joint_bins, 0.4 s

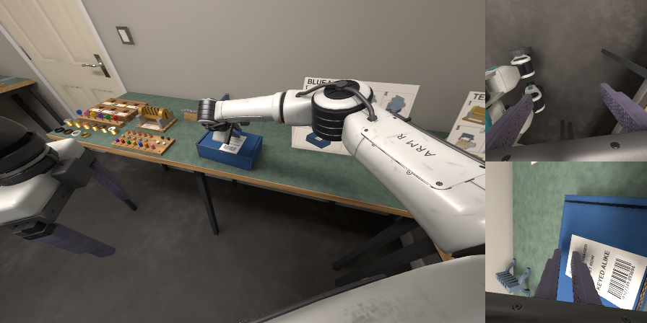R joints 93 6 -110 59 -123 78 10, 702 -148 947, 57 -43 -71, -57 42 -71, 17. L joints 83 55 -66 123 -80 101 -24, 364 196 1019, -1 -12 -99, 100 -5 0, 112. Torso joints 373. Base. Head -15 45. Camera 147 -21 1345, 68 -18 -71, -26 -97 0

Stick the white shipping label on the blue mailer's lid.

132 129 130 127 130 129 123 36 128 128 128 129 128 128 128 223 128 128 128 128 128 128
